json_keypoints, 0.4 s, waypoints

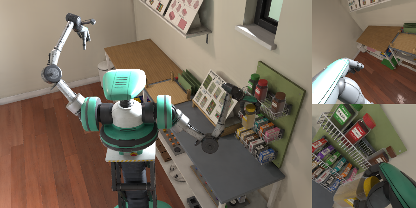R 52 -687 503, -14 -21 -97, 39 -91 14, 51, tips 16 13 124, 21 78 125, 4 79 125, -12 79 121, -28 75 109. L 394 267 793, 0 0 -100, -100 0 0, 96, tips 15 12 123, 21 -106 124, 4 -106 125, -13 -107 122, -28 -104 102. Base. Camera -1250 -211 1543, 80 3 -60, 1 -100 -4
{"right": {"points": [67.9, -662.5, 619.0, 37.7, -655.1, 497.9, 65.4, -719.2, 507.6], "thumb": [15.5, 12.8, 124.4], "index": [20.8, 78.2, 125.3], "middle": [3.9, 78.5, 125.4], "ring": [-12.3, 79.1, 121.4], "little": [-27.9, 74.9, 109.1]}, "left": {"points": [394.0, 266.9, 913.0, 335.8, 266.8, 793.1, 451.8, 267.0, 792.9], "thumb": [15.0, 12.0, 123.1], "index": [21.1, -105.7, 124.2], "middle": [4.0, -106.2, 125.3], "ring": [-12.6, -106.9, 121.5], "little": [-28.2, -104.4, 102.2]}, "base": [0.0, 0.0, 0.000]}

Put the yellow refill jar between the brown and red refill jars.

{"right": {"points": [124.6, -702.3, 722.8, 97.4, -702.6, 602.6, 119.3, -753.4, 610.8], "thumb": [16.4, 42.2, 118.2], "index": [20.1, 62.1, 122.5], "middle": [4.3, 68.6, 123.3], "ring": [-12.6, 76.1, 121.6], "little": [-27.8, 74.8, 109.1]}, "left": {"points": [393.3, 267.5, 912.9, 335.2, 267.4, 793.0, 451.2, 267.6, 792.9]}, "base": [0.1, -0.1, 0.000]}
